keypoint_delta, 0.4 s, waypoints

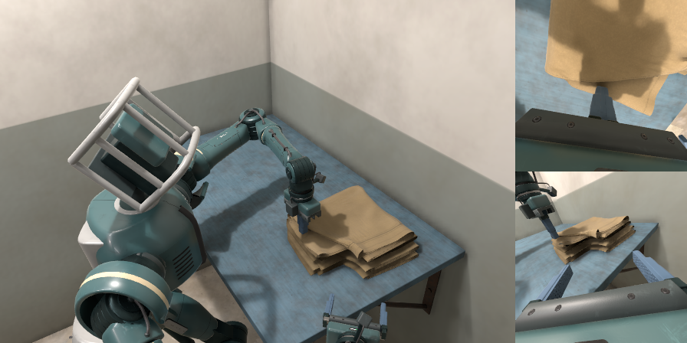R 194 852 681, 28 15 95, 96 -1 -28, 110. L 89 838 944, 5 100 2, 53 -1 -85, 0. Base. Camera 917, -3 56 83, 100 5 0

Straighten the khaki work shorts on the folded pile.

R500499500500501500500500500 L510460500520500469480500531 B499500500
